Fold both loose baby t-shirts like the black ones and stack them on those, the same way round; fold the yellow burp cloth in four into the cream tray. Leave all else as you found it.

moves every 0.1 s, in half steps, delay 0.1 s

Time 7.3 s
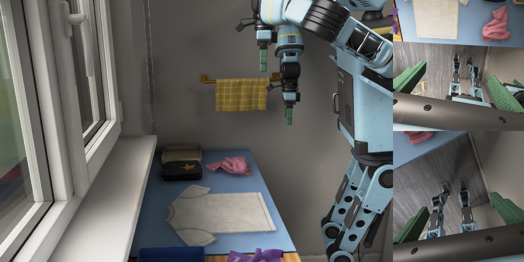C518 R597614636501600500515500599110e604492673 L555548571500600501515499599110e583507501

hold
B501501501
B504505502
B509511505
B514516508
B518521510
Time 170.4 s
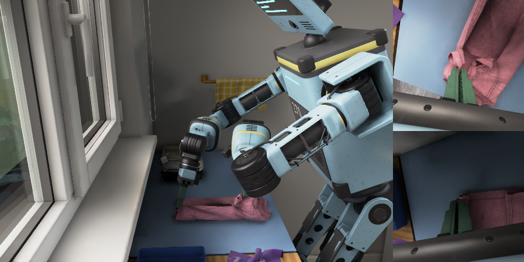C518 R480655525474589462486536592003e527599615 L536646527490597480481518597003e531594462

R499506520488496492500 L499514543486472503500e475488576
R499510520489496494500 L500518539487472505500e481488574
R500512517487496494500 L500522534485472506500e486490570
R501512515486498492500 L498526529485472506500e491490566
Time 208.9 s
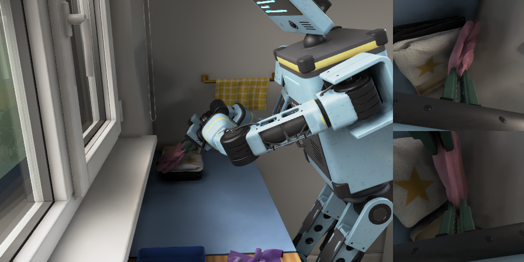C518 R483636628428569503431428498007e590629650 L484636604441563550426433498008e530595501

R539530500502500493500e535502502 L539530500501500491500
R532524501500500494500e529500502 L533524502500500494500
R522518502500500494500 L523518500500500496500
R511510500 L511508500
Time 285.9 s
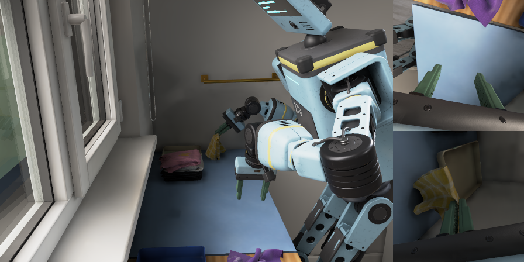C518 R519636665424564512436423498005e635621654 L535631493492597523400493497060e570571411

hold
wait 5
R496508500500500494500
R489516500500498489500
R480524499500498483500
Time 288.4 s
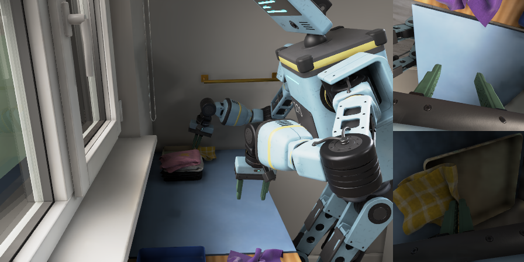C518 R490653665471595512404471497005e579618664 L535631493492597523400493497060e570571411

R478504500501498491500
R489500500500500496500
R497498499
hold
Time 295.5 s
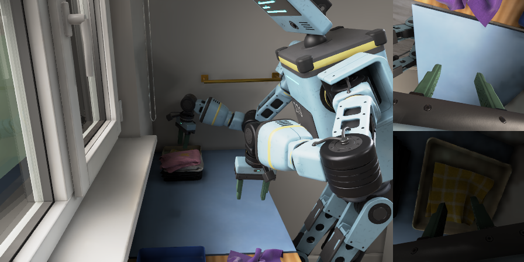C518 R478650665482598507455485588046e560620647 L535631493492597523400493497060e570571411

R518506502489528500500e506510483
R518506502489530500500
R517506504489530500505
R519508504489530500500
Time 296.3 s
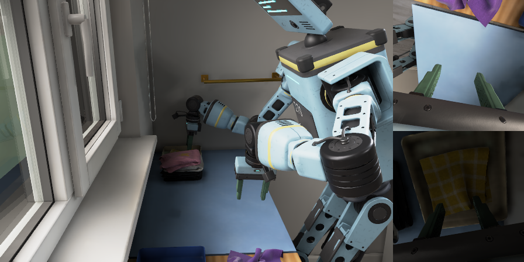C518 R485652666483599500495499600051e564624642 L535631493492597523400493497060e570571411

R503502501500502500500
hold
R500500500
hold
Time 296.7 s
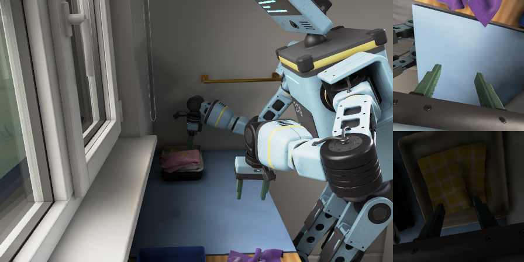C518 R486653666483599500497500600051e564624642 L535631493492597523400493497060e570571411

hold
hold
R500498500
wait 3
R501506502499500498503
R503514503499500496506
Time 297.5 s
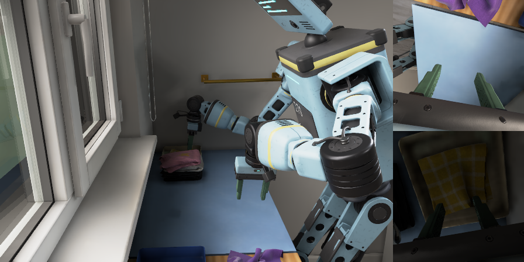C518 R486653666483599500497500600051e564624642 L535631493492597523400493497060e570571411

R505522502500500496500
R507528502500500496500
R507532502500500494500
R505530502500500494500
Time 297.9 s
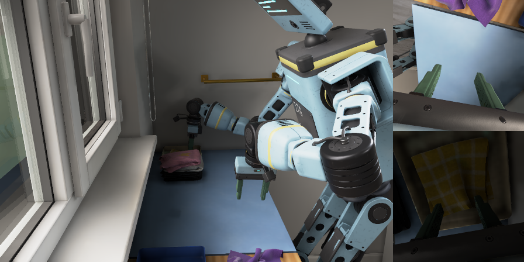C518 R487658667487599499497500600057e564624642 L535631493492597523400493497060e570571411

R503524501500500496500
R500518500
hold
hold
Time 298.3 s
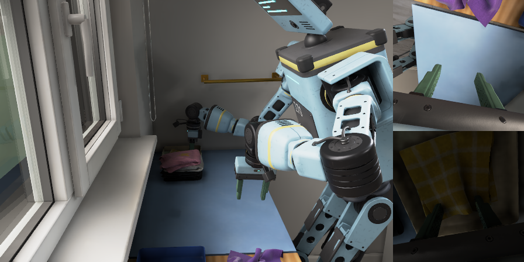C518 R488663667489599499497500600057e564624642 L535631493492597523400493497060e570571411

hold
hold
R500502500
hold
R500504500
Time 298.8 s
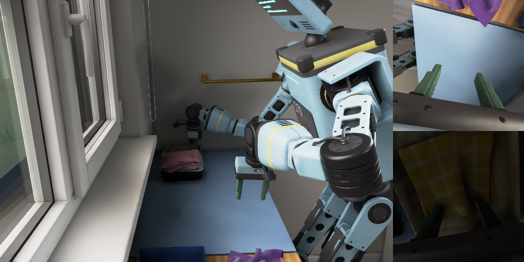C518 R488663667489599499497500600057e564624642 L535631493492597523400493497060e570571411

R500504500
R500504500
R500504500
R500504500500500500504
hold
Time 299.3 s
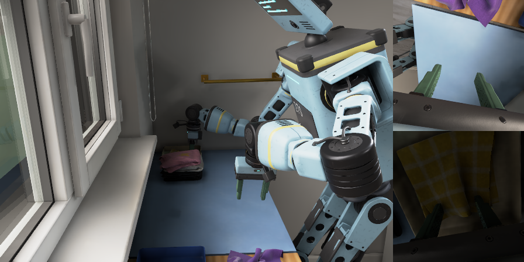C518 R488664667489599499497500600057e564624642 L535631493492597523400493497060e570571411

hold
hold
R500504500500500500504
hold
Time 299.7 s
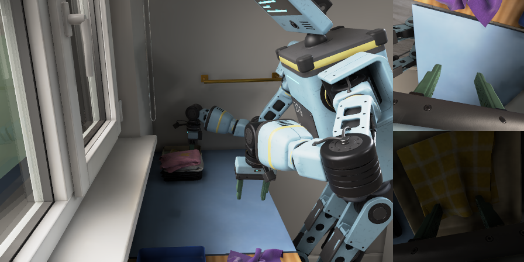C518 R488664667489599499497500600064e564625642 L535631493492597523400493497060e570571411

R500502500500500500505
hold
R500504500
hold
R500504500500500500504
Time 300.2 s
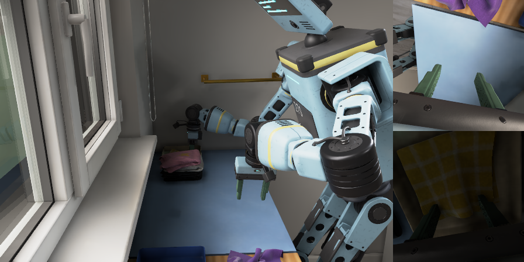C518 R488664667489599499497500600069e564625642 L535631493492597523400493497060e570571411

hold
R500502500499500498504
hold
R501504502500500500505
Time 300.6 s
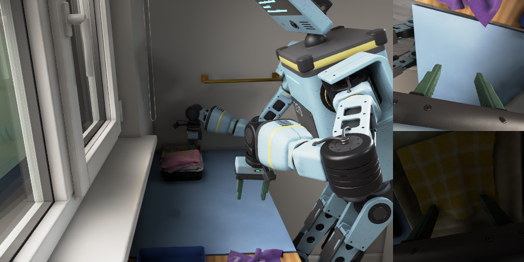C518 R487664667490599499497501600076e564624642 L535631493492597523400493497060e570571411

hold
hold
hold
R500504500500500500504
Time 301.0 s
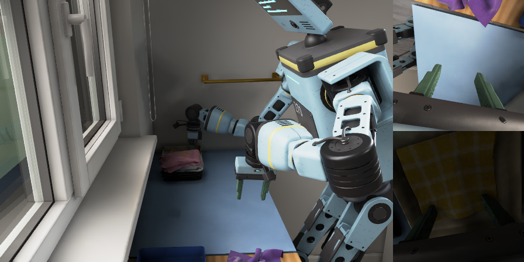C518 R488664667490599499497501600081e564624642 L535631493492597523400493497060e570571411

hold
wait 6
R500502500500500500505
R501504497
R500504496500500500508
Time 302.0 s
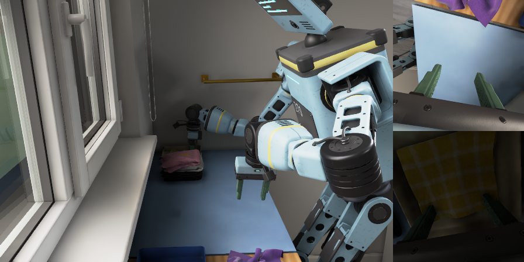C518 R488664667489599499497500600089e564625642 L535631493492597523400493497060e570571411

R500504494
R500504494
R500502496
hold
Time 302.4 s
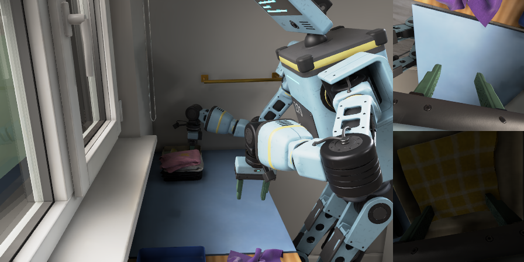C518 R488664666489599500497500600093e565625641 L535631493492597523400493497060e570571411

hold
hold
R500492500
R500480500
R500466500500500504500
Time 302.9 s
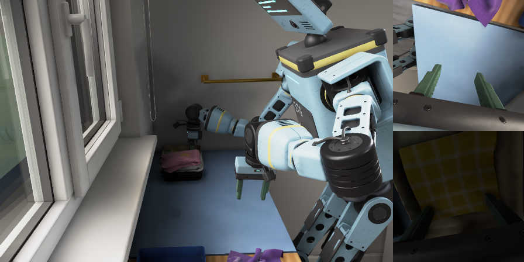C518 R488662666490599499497500600093e564625642 L535631493492597523400493497060e570571411

R500458500501500508500
R501454497501500513500
R499454498499500515500
R501462497499500513500
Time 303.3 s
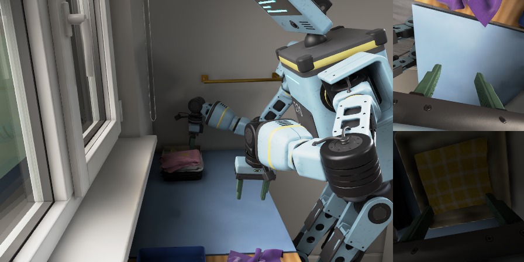C518 R488652666480598499497500600093e566625642 L535631493492597523400493497060e570571411

R501474497499500509500
R499488498
hold
hold
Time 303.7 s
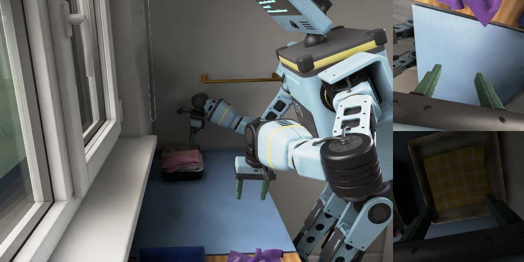C518 R488648665477597499497500600093e567626642 L535631493492597523400493497060e570571411

hold
R510500498503500507500
R522502496506502515505
R536506488508502521500
R546506480509502524504
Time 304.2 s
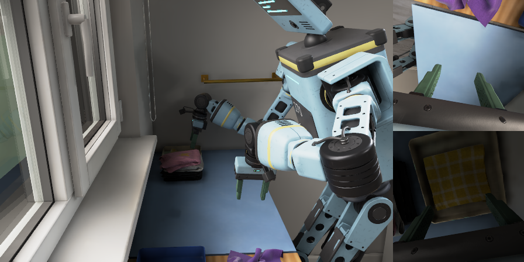C518 R491648665469595502498497600098e576630639 L535631493492597523400493497060e570571411

R552502474508502521500
R554498469506500515504
R556496457505498507500e563520463
R558494446504498499504
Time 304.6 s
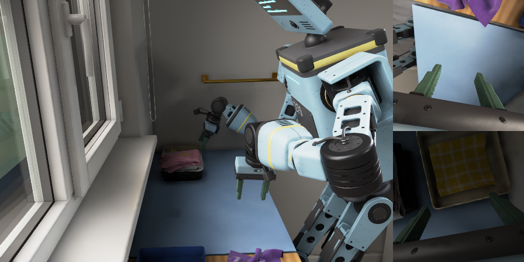C518 R503648658456590508499491600106e593637632 L535631493492597523400493497060e570571411

R557490436502496495500
R552490433502496495500
R546492431497494493500
R541492427491492488500
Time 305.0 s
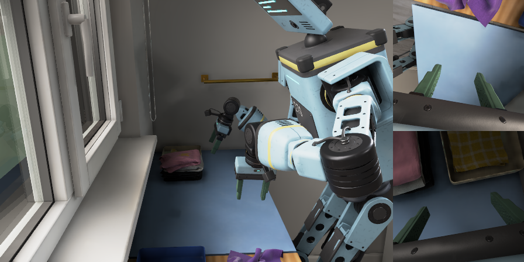C518 R515646644459591508496489599110e602638625 L535631493492597523400493497060e570571411

R535492423489492487500
R528492423489492487500
R523494436492492490500
R514496452493494494500e498500494
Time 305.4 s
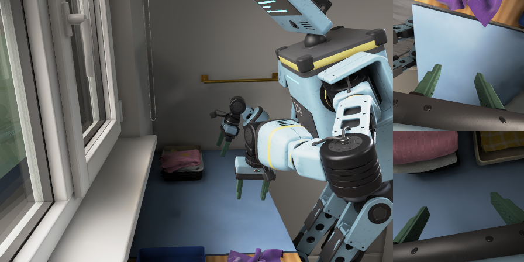C518 R522644628466594499490497599110e602639620 L535631493492597523400493497060e570571411

R507498474496498495500e498500507
hold
hold
hold
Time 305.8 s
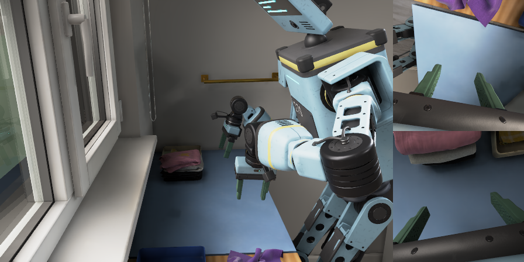C518 R524644623469595497488500599110e602639621 L535631493492597523400493497060e570571411

hold
hold
hold
hold
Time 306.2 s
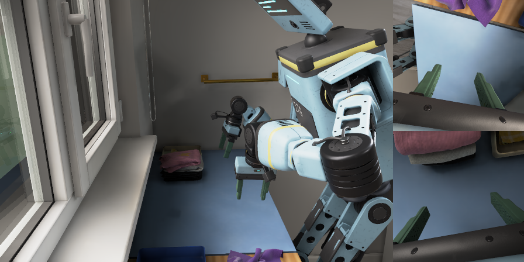C518 R524644623469595497488500599110e602639621 L535631493492597523400493497060e570571411

hold
hold
hold
hold
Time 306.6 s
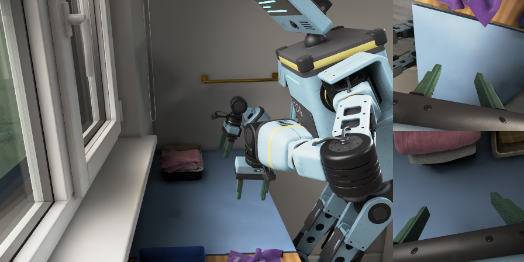C518 R524644623469595497488500599110e601639621 L535631493492597523400493497060e570571411

done
